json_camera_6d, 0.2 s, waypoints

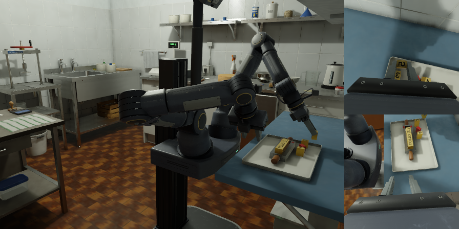R 272 73 868, 35 64 69, 81 17 -56, 39. L 611 72 1097, 52 85 -4, -45 24 -86, 27. Base. Camera 456, 0 -96 -27
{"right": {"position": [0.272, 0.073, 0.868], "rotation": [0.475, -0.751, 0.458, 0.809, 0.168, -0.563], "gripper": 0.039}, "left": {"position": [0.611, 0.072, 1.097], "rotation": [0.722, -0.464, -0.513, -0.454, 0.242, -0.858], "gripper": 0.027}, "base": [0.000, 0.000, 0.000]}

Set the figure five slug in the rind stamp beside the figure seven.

{"right": {"position": [0.272, 0.073, 0.868], "rotation": [0.472, -0.750, 0.464, 0.809, 0.160, -0.566], "gripper": 0.039}, "left": {"position": [0.602, 0.066, 1.096], "rotation": [0.650, -0.429, -0.628, -0.593, 0.231, -0.772], "gripper": 0.000}, "base": [0.001, 0.001, -0.001]}
